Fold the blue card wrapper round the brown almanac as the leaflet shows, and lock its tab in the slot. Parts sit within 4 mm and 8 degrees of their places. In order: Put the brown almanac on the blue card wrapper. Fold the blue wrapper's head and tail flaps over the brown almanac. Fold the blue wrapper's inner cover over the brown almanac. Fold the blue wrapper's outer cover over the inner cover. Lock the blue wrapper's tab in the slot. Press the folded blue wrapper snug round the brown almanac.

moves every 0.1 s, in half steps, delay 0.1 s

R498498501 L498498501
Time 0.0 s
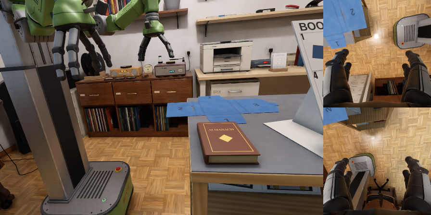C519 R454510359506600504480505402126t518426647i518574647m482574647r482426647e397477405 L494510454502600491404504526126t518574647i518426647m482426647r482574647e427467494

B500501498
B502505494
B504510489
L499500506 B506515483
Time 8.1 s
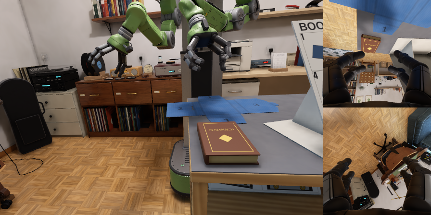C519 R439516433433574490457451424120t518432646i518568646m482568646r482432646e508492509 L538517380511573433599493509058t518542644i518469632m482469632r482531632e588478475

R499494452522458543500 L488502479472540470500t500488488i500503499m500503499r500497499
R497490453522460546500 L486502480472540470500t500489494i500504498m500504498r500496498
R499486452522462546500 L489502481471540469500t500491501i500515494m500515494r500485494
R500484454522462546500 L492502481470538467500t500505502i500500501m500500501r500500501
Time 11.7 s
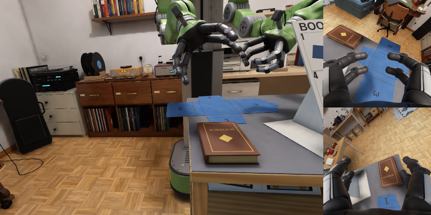C519 R530511350512559420410541517120t518432646i518568647m482568647r482432647e514481475 L574518388422562495480482596040t518528631i518472631m482472631r482528631e610483466

R527486476530482555500 L566468522477540477500
R521484481529484550500 L552468520483532482500
R510486490519490531500 L528478512490520490500
hold
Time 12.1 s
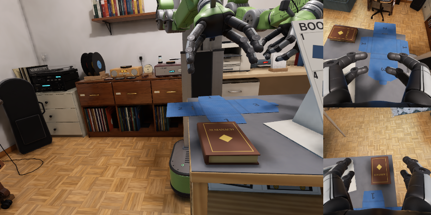C519 R535509345495576435400501509120t518432646i518568647m482568647r482432647e521470461 L588513392433574503504500600040t518528631i518472631m482472631r482528631e612478464

L495496503
hold
hold
hold
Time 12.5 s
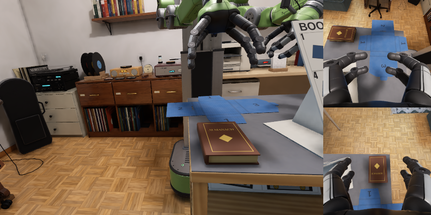C519 R535509345495577436400500508120t518432646i518568647m482568647r482432647e521470461 L588513392433574504506500600040t518528631i518472631m482472631r482528631e612478464

R499498503 L498496504
L496496505
R498496504
hold
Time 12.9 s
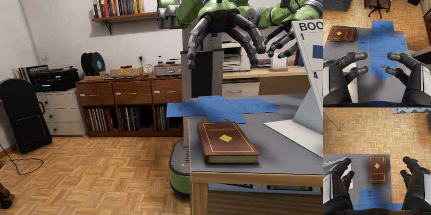C519 R535508345495577436400500508120t518432646i518568647m482568647r482432647e521470461 L588512392433574504506500600040t518528631i518472631m482472631r482528631e612477464

hold
hold
R499504503 L498502501
R499516503e501502497 L498516501e499520496
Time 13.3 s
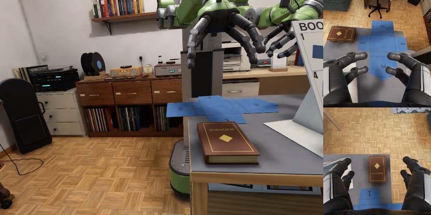C519 R535509345495577436400500508120t518432646i518568647m482568647r482432647e521470461 L588513392433574504506499600040t518528631i518472631m482472631r482528631e612478464

R499532503e501514497 L499532503e501532497
R497534502e501524497 L499532503e501532497
R497526502e501526497 L499526503e501528497
R498522504e501526497 L497524502e501526497
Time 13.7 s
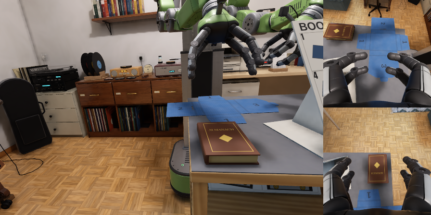C519 R535516345495577436400500508120t518432646i518568647m482568647r482432647e521474461 L588520392433574504506499600040t518528631i518472631m482472631r482528631e612484464

R499524503e501524497 L498524504e501526497
R499522503e501524494 L498522504e501524497
R499522503e499524496 L499522503e501524497
R499522503e501524497 L498522501e499524496
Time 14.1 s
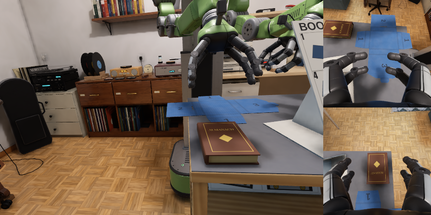C519 R535522345495577436400500508120t518432646i518568647m482568647r482432647e521480461 L588526392433574504506499600040t518528631i518472631m482472631r482528631e612490464

R498518504e501522497 L498518501e499522496
Re499516496 Le499516496
hold
R498498501e501500494 Le501502497
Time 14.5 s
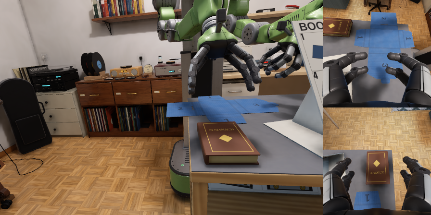C519 R535524346495577436400500508120t518432646i518568647m482568647r482432647e521483461 L588528392433574504505499600040t518528631i518472631m482472631r482528631e612493464

hold
hold
R498528489
R497562478
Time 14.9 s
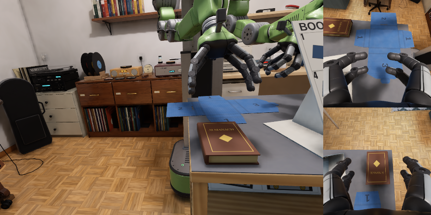C519 R535526344495577436400500508120t518432646i518568647m482568647r482432647e521484460 L588527392433574504506500600040t518528631i518472631m482472631r482528631e612493464

R496578473
R497580475
R498576479
R497566485
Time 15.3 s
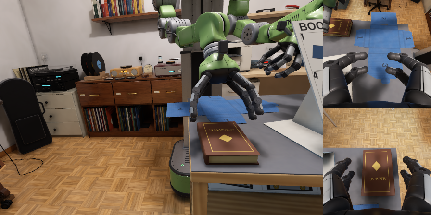C519 R535543338495577436400500508120t518432646i518568647m482568647r482432647e522485454 L588528392433574504505500600040t518528631i518472631m482472631r482528631e612493464

R496550491
R497532495
R497516499
hold
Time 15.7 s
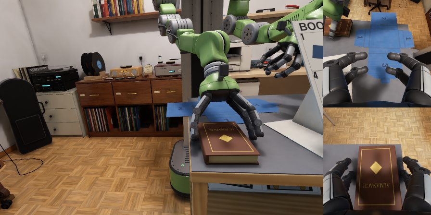C519 R534552336495577436400500508120t518432646i518568647m482568647r482432647e522485450 L588528392433574504506500600040t518528631i518472631m482472631r482528631e612493464

R498500504
hold
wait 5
Rt500507500i500495500m500495500r500505500
Rt500513500i500489500m500489500r500511500
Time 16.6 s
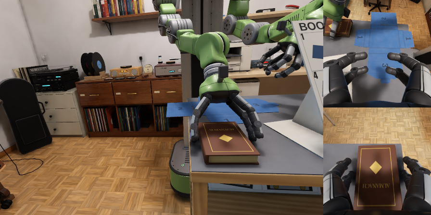C519 R534552336495577436400500508117t518434647i518567647m482567647r482433647e522485450 L588528392433574504506500600040t518528631i518472631m482472631r482528631e612493464

Ri500489500m500489500r500511500
Rt500499500i500499500m500499500r500501500
Rt500500501i500496501m500495501r500505501
Rt500504501i500490502m500489502r500511502
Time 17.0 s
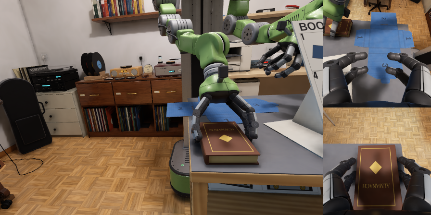C519 R534552336495577436400500508103t518441647i518559647m482560647r482440647e522485450 L588528392433574504506500600040t518528631i518472631m482472631r482528631e612493464

Rt500509501i500486501m500485501r500514501
Rt500509500i500488500m500484501r500515501
Ri500493500m500485501
hold
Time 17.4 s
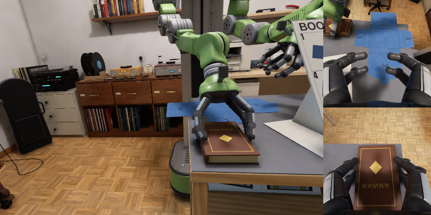C519 R534552336495577436400500508078t518451647i518545648m482558647r482442647e522485450 L588528392433574504506500600040t518528631i518472631m482472631r482528631e612493464

hold
Rt500493499i500511498m500496499r500503499
L499510503
Rm500495499r500504499 L499532503
Rm500494500r500506500 L498544501
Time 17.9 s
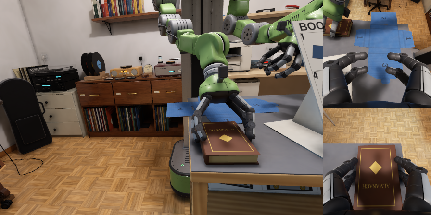C519 R534552337495577436400500508091t518446647i518552647m482559646r482441646e522485450 L588530392433574504506499600040t518528631i518472631m482472631r482528631e612495464

Rm500493500 L498544501
Rm500492501r500507500 L499536503499500498500
Rm500491501r500508500 L499524503
R498494504 L498514504
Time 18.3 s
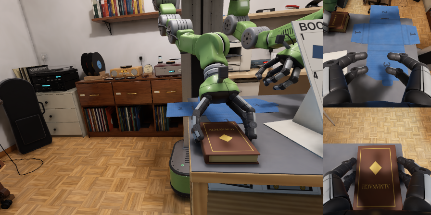C519 R534552336495577436400500508094t518445646i518555646m482559645r482441646e522485451 L588539392433574504506499600040t518528631i518472631m482472631r482528631e612499465

R498490504m500490501r500509501
R497482502r500510501
R498472501m500489501
R503462515m500488502r500511502
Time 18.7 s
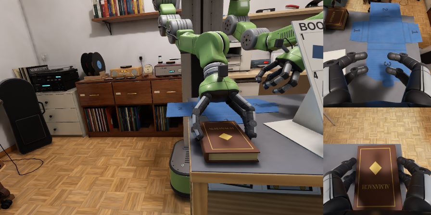C519 R534550336495577436400500508094t518445646i518555646m482558646r482442645e522485451 L588540392433574504506500600040t518528631i518472631m482472631r482528631e612499465

R509452538r500512502
R514452563m500487502r500513502
R520462586500498500500
R523476598m500486501r500514501
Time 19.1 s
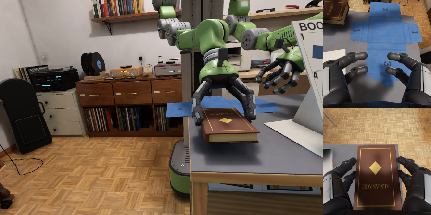C519 R537541346495576436400500508094t518445646i518555646m482558646r482442646e522490464 L588540392433574504506500600040t518528631i518472631m482472631r482528631e612499465

R523486601
R525492600m500485501r500515501
R525498600m500484501r500516501
R525500600
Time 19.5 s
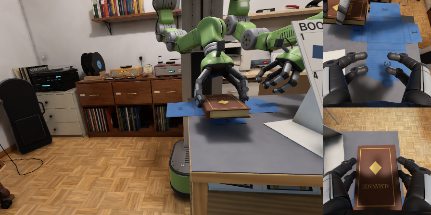C519 R542538367495576435400500507094t518445646i518555646m482558646r482442646e520496483 L588540392433574504506500600040t518528631i518472631m482472631r482528631e612499465

R523504601503498501500m500483501r500517501
R523508601r500518501
R524512602m500482500
R522516592r500519501
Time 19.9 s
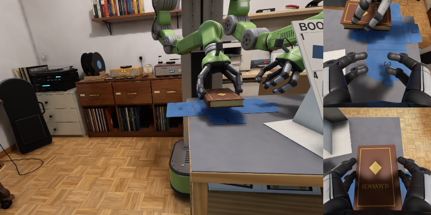C519 R548540389496577436400500506094t518445646i518555646m482558646r482442646e516498500 L588540392433574504506500600040t518528631i518472631m482472631r482528631e612499465

R518524572500498500500m500481500
R511522548m500481501r500520501
Rm500480501r500521501
hold
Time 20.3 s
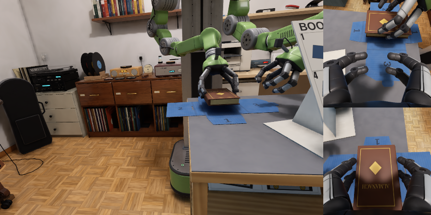C519 R552544402496576435400500506094t518445646i518555646m482558646r482442646e513499508 L588540392433574504506500600040t518528631i518472631m482472631r482528631e612499465

Rm500479501r500522501
hold
R501498504m500478501r500523501 Lt500498500i500501500m500501500r500499500
R499508503
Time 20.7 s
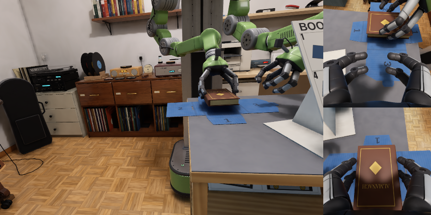C519 R552544402496577436400500506094t518445646i518555646m482558646r482442646e513499507 L588540392433574504506500600040t518528631i518472631m482472631r482528631e612499465

R498524501m500477501r500524501 Lt500496498i500505498m500505498r500495498
R498528501 Lt500497500i500503500m500503500r500497500
R499520503m500476500r500524500 Lt500499499i500502499m500502499r500498499
R499510503m500475500r500525500 Lt500498500i500504499m500504499r500496499
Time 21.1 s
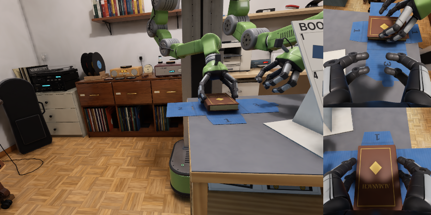C519 R552550402496577436400500506094t518445646i518555646m482558646r482443646e513501507 L588540392433574504506500600033t518524630i518476630m482476630r482524630e612499465

R499508503 Lt500502500i500501500m500501500r500499500
R499506503m500474500r500526500 Lt500499499i500504499m500504499r500496499
Rt500499500i500502500m500475500r500524500 Lt500501501i500499501m500499501r500501501
Rt500493500i500507500m500481502r500519502 Lt500499501
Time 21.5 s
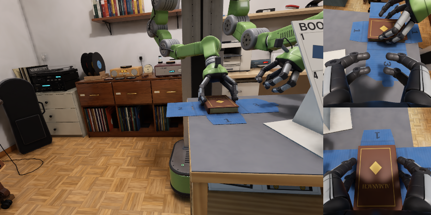C519 R552552402496577436400500506095t518445646i518555646m482558646r482443646e513501507 L588540392433574504506500600030t518524630i518478629m482478629r482522629e612499465

Rt500490500i500510500m500485504r500514504
Rm500486504r500513504 Lt500499500
Ri500505500m500488504r500511503
Rm500489503r500510502
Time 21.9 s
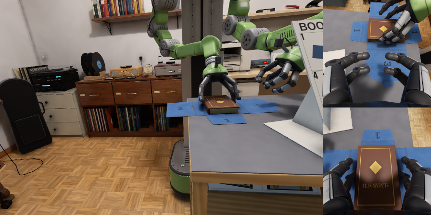C519 R552551402496577436400500506114t518435646i518565646m482558649r482442649e513501507 L588540392433574504506500600031t518524631i518477630m482477630r482523630e612499465

Rm500490502r500509502
Rm500492501r500507501
Rm500493501r500506501
R498496501m500495500r500505500
R498486501m500496500r500503500
R498470501m500497500r500502500
